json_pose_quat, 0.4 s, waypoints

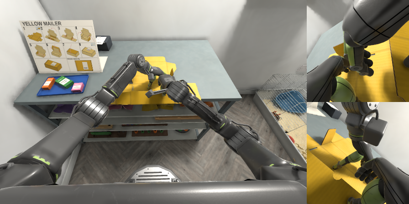R 530 -56 59, 31 5 -95, 94 15 31, 47, tips 13 15 124, 21 77 126, 4 77 125, -12 78 122, -28 80 110. L 613 -35 15, 3 -3 -100, -50 87 -4, 96, tips 15 12 123, 21 -104 125, 4 -106 125, -13 -107 122, -27 -101 104. Base. Head -1 54. Camera 90 -1 537, 59 -1 -80, -2 -100 0
{"right": {"position": [0.530, -0.056, 0.059], "rotation": [0.104, 0.640, 0.752, 0.119], "gripper": 0.047, "thumb": [0.013, 0.015, 0.124], "index": [0.021, 0.077, 0.126], "middle": [0.004, 0.077, 0.125], "ring": [-0.012, 0.078, 0.122], "little": [-0.028, 0.080, 0.110]}, "left": {"position": [0.613, -0.035, 0.015], "rotation": [0.009, -0.257, 0.966, -0.016], "gripper": 0.096, "thumb": [0.015, 0.012, 0.123], "index": [0.021, -0.104, 0.125], "middle": [0.004, -0.106, 0.125], "ring": [-0.013, -0.107, 0.122], "little": [-0.027, -0.101, 0.104]}, "base": [0.000, 0.000, 0.000], "head": [-0.019, 0.937]}

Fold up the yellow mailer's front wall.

{"right": {"position": [0.541, -0.057, 0.049], "rotation": [0.096, 0.645, 0.750, 0.110], "gripper": 0.034, "thumb": [0.016, 0.029, 0.122], "index": [0.021, 0.078, 0.126]}, "left": {"position": [0.610, -0.033, -0.003], "rotation": [0.000, -0.257, 0.966, -0.005], "thumb": [0.016, 0.009, 0.124], "index": [0.021, -0.106, 0.124], "middle": [0.003, -0.111, 0.125], "little": [-0.028, -0.104, 0.102]}, "base": [0.000, 0.000, -0.001]}
